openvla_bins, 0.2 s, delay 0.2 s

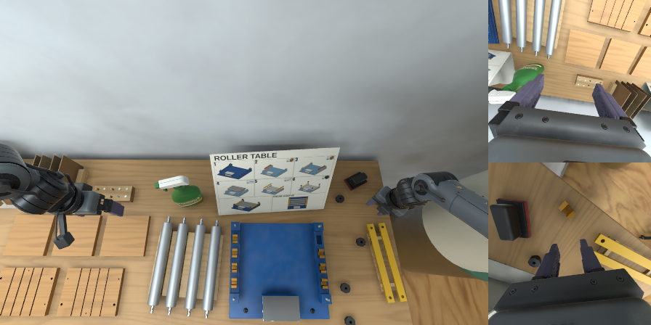R 493 168 894, 0 37 93, 68 68 -27, 40. L -390 131 649, 0 37 93, -100 0 0, 94. Base. Head 0 69. Camera 964, 0 -36 -93

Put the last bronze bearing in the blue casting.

138 121 132 128 118 103 110 128 128 128 128 128 128 255 128 128 128 128 128
